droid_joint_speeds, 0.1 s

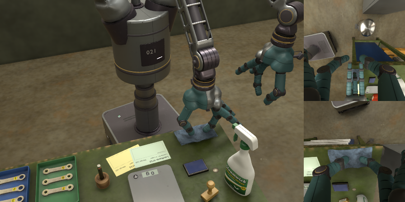R joints -29 66 -35 84 17 41 -78, 756 -77 29, -1 -2 -100, 24 97 -2, 37, tips 0 -35 232, 37 164 206, 0 30 233, -37 164 206. L joints -16 55 -34 77 20 54 152, 808 204 141, 0 -14 -99, 98 -19 3, 38, tips 0 34 232, 37 -164 207, 0 -32 234, -37 -164 207. Torso joints 224. Camera 1539 -636 966, -71 31 -63, 44 89 -5

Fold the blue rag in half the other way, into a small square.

[0.00, 0.00, 0.00, 0.00, 0.00, 0.00, 0.00, 0.88, 0.000, 0.060, -0.016, 0.000, -0.035, 0.030, 0.000, -0.085, -0.025, 0.000, -0.040, 0.035, 0.00, 0.00, 0.00, 0.00, 0.00, 0.00, 0.00, 0.81, 0.000, 0.000, 0.000, 0.000, 0.000, 0.000, 0.000, 0.000, 0.000, 0.000, 0.000, 0.000, 0.000]
